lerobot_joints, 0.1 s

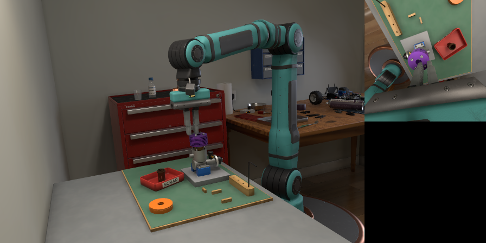R joints -26 -8 106 0 82 118, 521 220 157, 0 0 -100, 100 -5 0, 11. Camera 803 1072 372, -28 -94 -20, -95 30 -8
{"j1.pos": -25.6, "j2.pos": -8.3, "j3.pos": 106.4, "j4.pos": 0.0, "j5.pos": 81.9, "j6.pos": 118.5, "grip.pos": 10}

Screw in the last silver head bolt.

{"j1.pos": -25.6, "j2.pos": -8.4, "j3.pos": 106.5, "j4.pos": -0.1, "j5.pos": 81.7, "j6.pos": 78.5, "grip.pos": 10}
